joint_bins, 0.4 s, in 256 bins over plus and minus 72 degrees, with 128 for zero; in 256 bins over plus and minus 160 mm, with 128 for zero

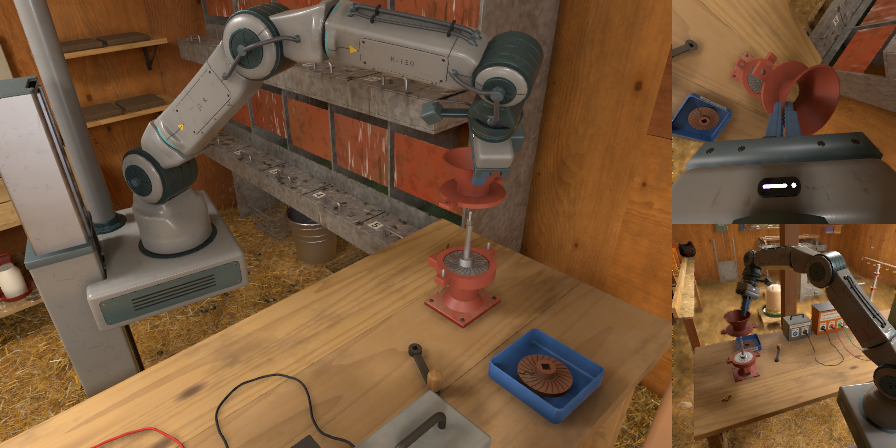R joints 54 44 2 57 27 91 -23, 509 -414 304, 27 43 -86, 45 73 51, 3. Torso joints 504. Base. Camera -3 -961 638, 36 79 -50, 89 -45 -6

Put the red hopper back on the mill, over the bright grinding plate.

129 132 128 142 129 111 120 1 128 128 128 128
